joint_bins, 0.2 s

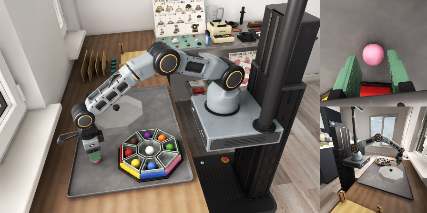R joints -17 57 63 0 60 1, 625 176 49, 0 0 -100, 27 -96 0, 40. Torso joints 434. Base. Camera 419 869 753, -7 -80 -59, -99 12 -5

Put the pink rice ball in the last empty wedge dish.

128 133 128 128 123 128 109 128 128 128 128
